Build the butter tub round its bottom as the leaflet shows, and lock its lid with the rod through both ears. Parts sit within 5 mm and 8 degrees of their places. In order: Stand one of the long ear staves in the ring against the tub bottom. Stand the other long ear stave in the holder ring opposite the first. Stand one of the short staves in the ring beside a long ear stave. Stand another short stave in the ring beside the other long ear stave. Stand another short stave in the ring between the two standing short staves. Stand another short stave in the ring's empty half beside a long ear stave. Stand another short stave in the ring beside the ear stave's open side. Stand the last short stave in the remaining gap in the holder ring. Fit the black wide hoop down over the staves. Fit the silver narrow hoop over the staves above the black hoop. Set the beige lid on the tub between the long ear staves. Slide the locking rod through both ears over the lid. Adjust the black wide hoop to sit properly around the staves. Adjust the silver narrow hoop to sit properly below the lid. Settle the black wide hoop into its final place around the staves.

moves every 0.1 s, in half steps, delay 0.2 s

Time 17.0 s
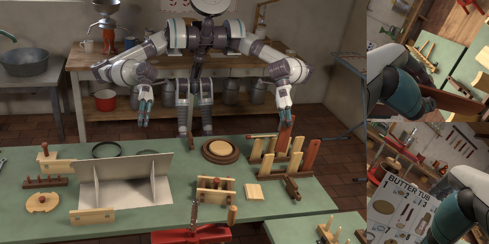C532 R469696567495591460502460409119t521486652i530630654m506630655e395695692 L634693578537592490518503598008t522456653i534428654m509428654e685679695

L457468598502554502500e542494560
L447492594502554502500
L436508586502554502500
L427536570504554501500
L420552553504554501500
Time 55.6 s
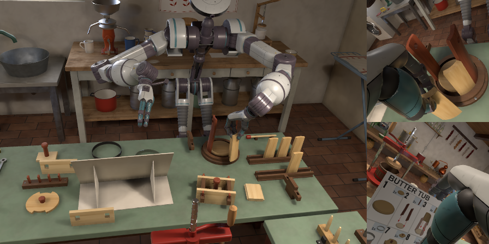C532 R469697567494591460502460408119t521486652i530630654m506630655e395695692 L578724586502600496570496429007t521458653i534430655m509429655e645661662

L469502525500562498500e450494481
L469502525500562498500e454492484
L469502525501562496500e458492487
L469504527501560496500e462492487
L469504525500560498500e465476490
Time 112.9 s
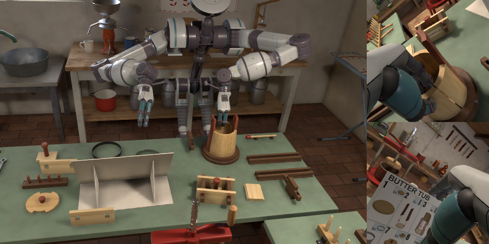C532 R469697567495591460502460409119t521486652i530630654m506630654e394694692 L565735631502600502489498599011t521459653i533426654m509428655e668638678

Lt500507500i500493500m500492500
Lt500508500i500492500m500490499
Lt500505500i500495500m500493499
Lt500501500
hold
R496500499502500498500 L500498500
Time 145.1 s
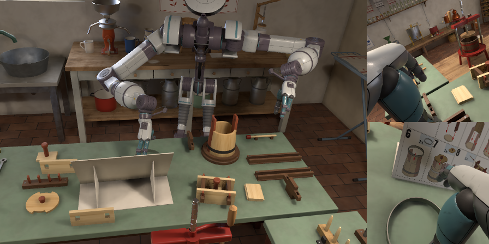C532 R470758591510599498482500402119t543468639i531663629m506663632e398716710 L631698601477592468501533594055t521493653i521391654m509446593e710658738

Rt508626451m501521491
Rt473592457i502503497m501508497
Rt468548476m500498503
Rt484510499i496487513m500488512
Rt491485514i489453533m499440529
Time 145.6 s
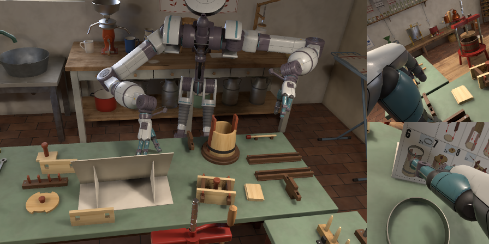C532 R470758591510599498482500402045t590619593i537677620m506690625e398716710 L631698601477592468501533594055t521493653i521391654m509446593e710658738

Rt484466520i489412537m500387506
Rt469451513i493401521m502384465
Rt458448496i499426503m503425443
Rt468462491i500463495m502475459
Rt481477495i501488497
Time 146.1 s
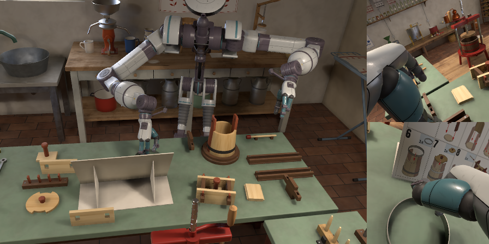C532 R470758591510599498482500402000t557587610i525583659m507566624e398716710 L631698601477592468501533594055t521493653i521391654m509446593e710658738

Rt488494493i500501500m500499493
R504498500t492497495i500499499 L496504502
R531484505t498498498i500498499 L483528512
R560468515500498500500t498498498i500497499 L468554525t500499500
R584452520496486502500t497499498i501497499m500500499e517498472 L457578536507492505500i500501500
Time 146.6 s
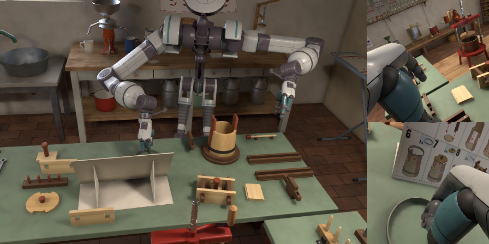C532 R471758591510599498482500402000t532556602i526560653m508555594e398716710 L631699601477592468501533594055t521493653i521391654m509446593e710659738

R591442524492474503500e512488473 L452586541515480511500t500498500i500502500
R593434524490466503500i500499500 L448592543524470516500t501496500i501503500
R589430524488462503500t500500499i500499500 L448592541526466520500t500492500i501508500m500500497
R587428524488460503500i499500500 L448592541526464524500t500498500i500502500m500500501
R585424524488460501500i500501500 L448592543525466526500i500501500m500500501
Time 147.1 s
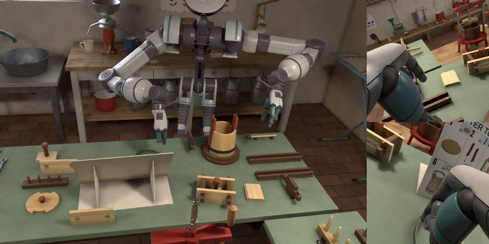C532 R494743597508599493504493400000t529555600i526558653m508555593e403715702 L618721612472593476481519596049t522489653i521394654m509446592e709662733

R587424524488462499500 L448592543520470522500t500502500e488524457
R587424524490462499500 L448592543514478517500t500499500i500501500
R586428522490460497500i500499500e517476464 L444590541507488509500t500499500i500501500
R586428520488460497500e519474464 L444592541
R588432522487462495500i500499500e523480462 L449580535t500499500i500501500
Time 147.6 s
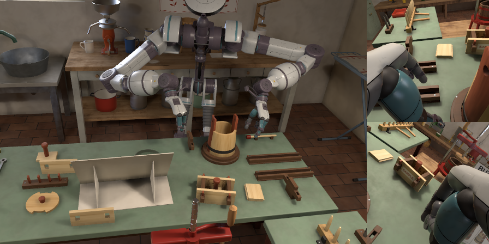C532 R513726603510599486533484407000t530555600i526559653m508555593e406712696 L606741622462590482459501591047t521489653i521396654m508446593e707667725

R593436523489462495500i500501500 L460564528
R595444523489462493500 L477538516
R598446521489460493500
R602456521489460493500
R604464520489460493500 L500500500
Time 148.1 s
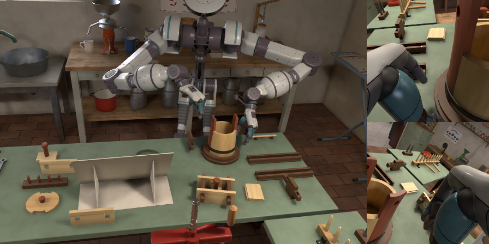C532 R536710608519596481561473425000t530554600i526560654m508555593e412707686 L596757628461590482458500591046t521488653i521397655m508446593e703676717

R609476522491462491500
R608484520493464491500e561504460
R610494518495476492500e571506459
R610500518498488496500e579508461
R600508517e577516467
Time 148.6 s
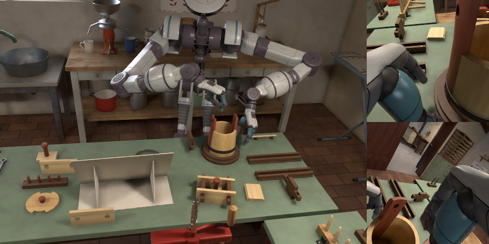C532 R566702614531593481580464452000t530554600i526559653m508555593e430706673 L596757628461590482458500591046t521488653i521397655m508446593e703676716

R582512512e564516476
R547510508e537512487
hold
hold
hold
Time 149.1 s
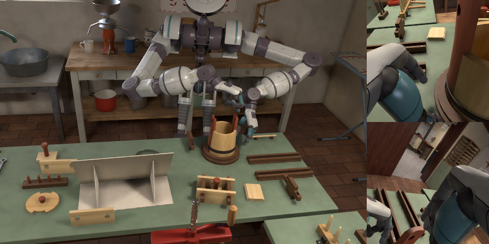C532 R583704617532593482581463453000t530554600i526559653m508555593e443709667 L596757628461590482458500591046t521488653i521397655m508446593e703676716

hold
hold
R502502500
R502502500 L502502500
hold
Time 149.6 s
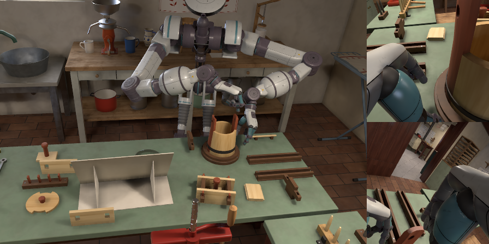C532 R583704617532593482580463453000t530554600i526559653m508555593e443709667 L596757628461590482458500591046t521488653i521397655m508446593e703676716

hold
hold
R502512500 L487508495
R502526500 L473518488
R500530498 L462524483
R500520496 L464520483
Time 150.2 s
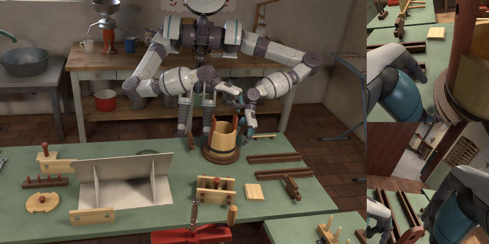C532 R583707617532593482580463453000t530554600i526559653m508555593e443710668 L594759628461590482458500591046t521488653i521397655m508446593e702678714

R500512498 L473514486
R500508502 L481506492
R500506502 L486502495
R500506502 L487500495
R500508500 L487500493e490500483
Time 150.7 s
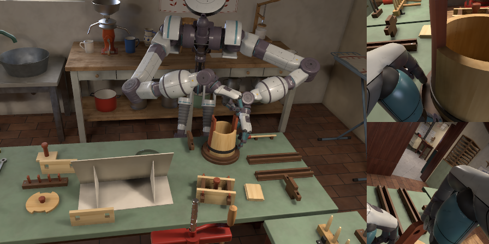C532 R583710617532593482580463453000t530554600i526559653m508555593e443712669 L588762625461590482458500591046t521488653i521397655m508446593e698683707

R500508498 L487500493
Ri500502501
Ri499502501
hold
Ri499500500
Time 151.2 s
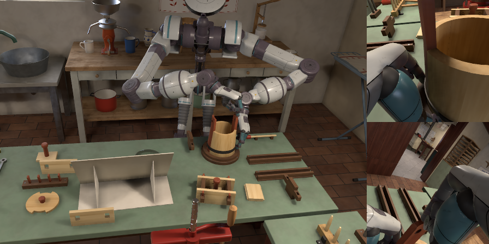C532 R583711617532593482580463453000t530554600i526560654m508555593e443713670 L586762624461590482458500591046t520488653i521396654m508446593e697683705

Lt502499500
Ri500499500 L498500498
R500508498 L496500496
L494498497
R500508498500500500500 L496496496
L496494496t504499501
hold
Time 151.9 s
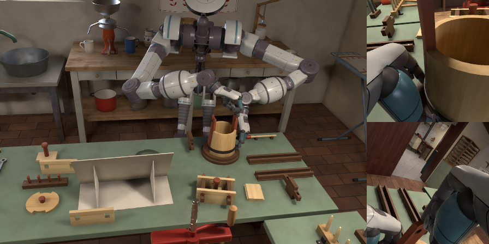C532 R583711617532593481580463453000t530555600i526560654m508555593e443713670 L585762624461591482458500591046t520488653i521396654m508446593e697683704

L496492498i501502501
Ri500499500 L498492498t504498500
R500508500 L498492498t502496500i501505500m500500499
Lt502489499i502512499m500500497
Lt502478498i503522498m500501496
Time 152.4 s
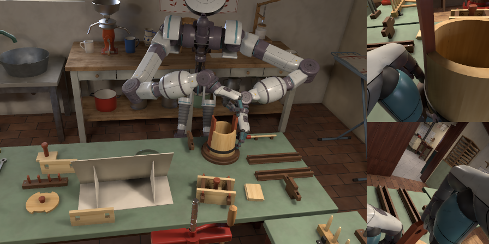C532 R583711617533593481580462454000t530555600i526560654m508555593e443713670 L585761623462591482458500591048t520489653i521395655m508446593e697683704

Lt503473497i504527497m500500496
Ri499500500 Lt504483499i503518499m500500496
Ri500501500 L492498499t505493500i502507500m500500496
R498508498 L488496497t504505501i500498500m500500496
L488494497t504507501i500496500m500500496
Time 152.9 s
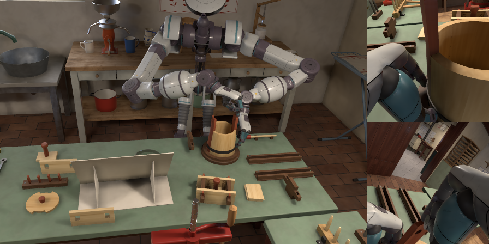C532 R584711617532593481580463454000t530554600i526559654m508555593e443713670 L587760624462591482458500591025t517473652i522408654m509446588e697683705

L488494497t505508501i501495500m500500496
L490494497t505507501i501496500m500499497
Ri499502501 Lt505506500i501497500m500499500
L492496497i501497500m500500503
L492498497500500500500t504493500i501509500m500501504
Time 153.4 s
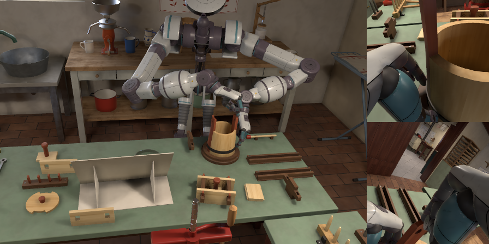C532 R583711617532593481580463454000t530554600i526559653m508555593e443713670 L586759624462591482458500591037t517481653i521402654m509445582e697682705

Ri500501500 Lt503492500i501510500m500501504
Lm500500504
Li501509500
L494498499m500500503
L494492499
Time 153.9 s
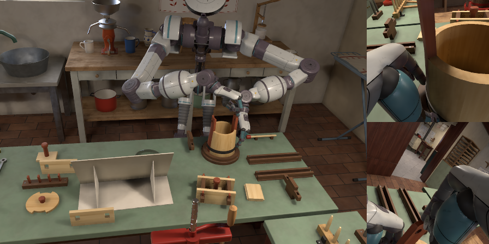C532 R583711617532593481580462454000t530554600i526560654m508555593e443713670 L586759623462591482457500590041t518484653i521400655m509446587e697682704

Ri499502501 L494490499m500500502
R500500498500500500500 L498502498500500500500
Ri500501500 L496504498
Lt504494500
Ri500501500
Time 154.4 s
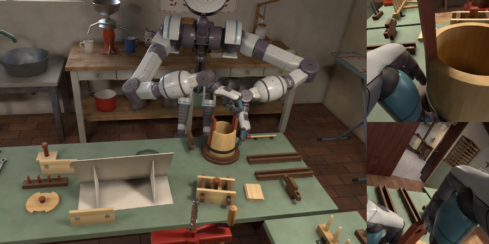C532 R583711617532593481580463454000t530554600i526560654m508555593e443713670 L586759623462591482457500590039t517483653i521401655m509446590e697682704

Ri499500500
R498502500i499504501
R498500500 L494502499500502502500
R498482498i499503501 L502502502
R492460497i500496499 L511502505500504500500
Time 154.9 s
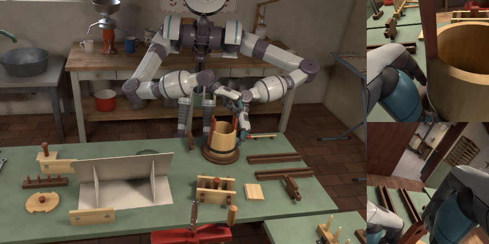C532 R583711617532593481580463454000t530555600i525562654m508555593e443713670 L586759623462591482457500590038t518483653i521402655m509446590e697682704

R463454493i500497499 L516502499498514498500
R429466491i501496499 L517502488496526498500t502507500i500491500
R400478485 L516504480494532501500
R390484484i500498500 L510504479494532501500t500502500i500497500m500500502
R388492482506506499500i500499500 L509504485496526500500t500501500i500499500
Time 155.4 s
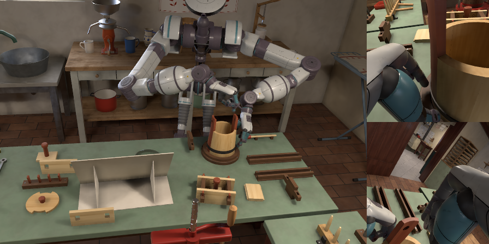C532 R574703616532593481580462454000t530555600i526561654m508555593e438709670 L589759622461591485468502595036t521481653i522403655m509446591e699680708

R392496482512514497500e422484545 L507502489498516500500t500502500i500498500m500500502
R410504482522528494500 L503500494498508500500t500504500
R430514486529540493500
R453520490535546493500i500499500
R467522491535548493500
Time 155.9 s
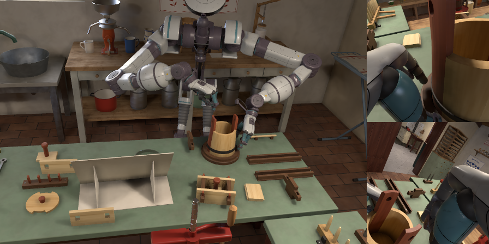C532 R549702612533593486572465440000t530555600i526560654m508555593e418705681 L590760620459590489484505599044t522486653i521398655m509446593e701678712

R473522490535548493500
R475522492533548493500
R475520492533546493500
R475522494531544493500
R482516496526534496500e504502498
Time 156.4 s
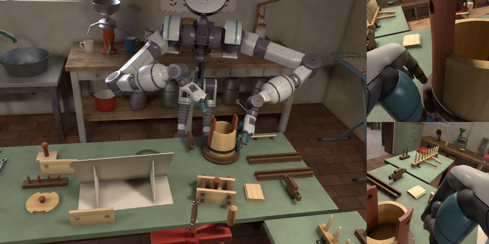C532 R540707610538592502535488407000t530554600i526560654m508555593e417710684 L590760620459590489484505599045t521487653i521397655m509446593e701678712

R488512497516524497500e502498498
R494504499508512499500
R498504500
hold
hold
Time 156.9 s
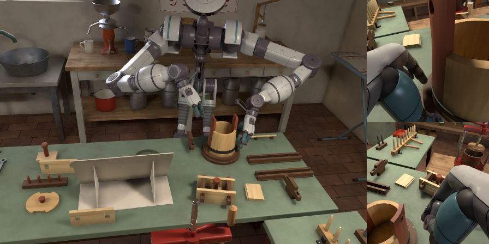C532 R537710609542590507517500401000t530554600i526560654m508555593e418710684 L590760620459590489484505599045t521487653i521397655m509446593e701678712

hold
Rt500501502i500503501
Rt499500516i497518504
Rt496482543i496539505
Rt493448551i497552501
Rt493435536i498550497
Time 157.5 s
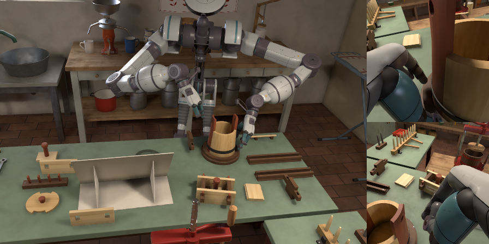C532 R537710609542591507517500401000t528554617i524575657m508555593e418710684 L590760620459590489484505599045t521487653i521397655m509446593e701678712

Rt496448512i500537494
hold
Rt500491498i500509497
hold
hold
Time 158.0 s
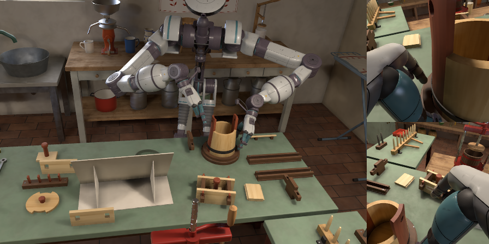C532 R537710609542591507517500402083t522489653i522628653m508555593e418710684 L590760620459590489484505599045t521487653i521397655m509446593e701678712

R504516502t500502501i500498501
R510534503t499505502i499495502
R512546503498500500500
R512542501t500501500i500494501
R512542503498500498500t500501500
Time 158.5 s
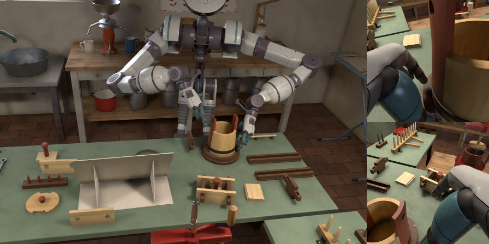C532 R538714610542591507517500402081t521490653i522626654m508555593e418712684 L590760620459590489484505599045t521487653i521397655m509446593e701678712

R512542503498500498500t500504500i500496500
R512544503t500507501i500497500
R512542503498500500500t500506500i500496500
R512544503498502500500t500505500i500496500
R512544503t500504500i500495500
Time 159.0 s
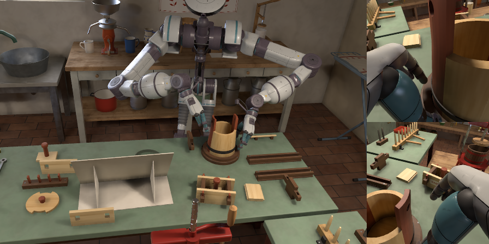C532 R541725610542590506517498402071t521496653i522619655m508555593e420718687 L590760620459590489484505599045t521487653i521397655m509446593e701678712

R512546503498500500500t500504500i500496500
R510546503t500504500i500495500e501518514
R510552503498500498500t500504500i500496500e501520516
R510554503t500504500i500495500
R510558503498500500500t500504500i500496500
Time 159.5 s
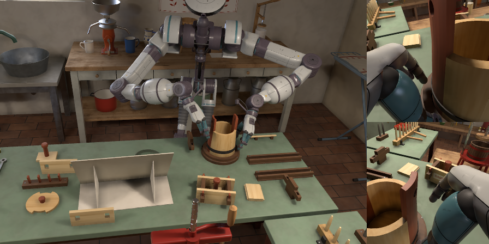C532 R544737611542591504517497402060t521503653i522611655m508555593e421725691 L590760620459590489484505599045t521487653i521397655m509446593e701678712

R510560503t500504500i500495500
R510562503t500504500i500496500
R508562501t500504500i500496500
R506554499t500504500
R504546502t500504500
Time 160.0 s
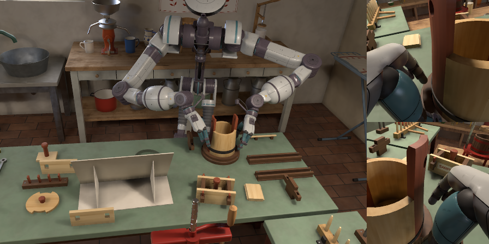C532 R547752611542591504517496402051t521508653i522605655m508555593e424732696 L590760620459590489484505599045t521487653i521397655m509446593e701678712

R502526502i500497500
Rt500509500i500489500m500500497
Rt500501500i499500500m500499500
Rm500500501
Ri500506500
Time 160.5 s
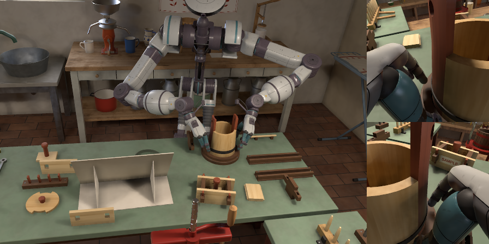C532 R547758611542591503517496402040t521516653i522597655m508555591e425734698 L590760620459590489484505599045t521487653i521397655m509446593e701678712

hold
hold
R498500500
hold
hold
hold
